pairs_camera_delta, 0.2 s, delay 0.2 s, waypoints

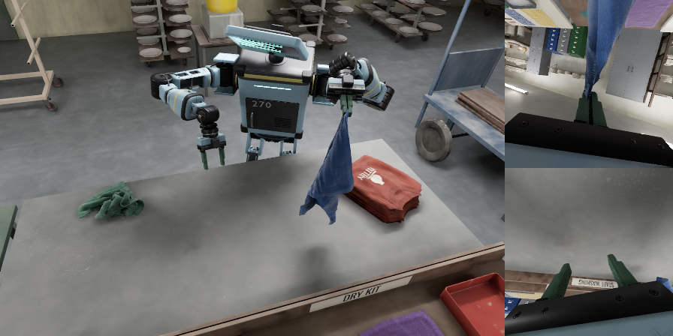R -159 -15 1439, 9 95 28, 82 -23 52, 68. L 284 -168 1035, -8 83 -56, 100 7 -5, 3. Base. Camera 2004, 3 -75 -66

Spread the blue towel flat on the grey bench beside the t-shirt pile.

R: position x=+0 y=+0 z=+0 rotation rx=+0.1 ry=-0.2 rz=-0.3 | L: position x=+0 y=+0 z=+0 rotation rx=-0.2 ry=-0.1 rz=+0.0 grip=-2 | base forward=-4 left=-15 turn_left=+1.8
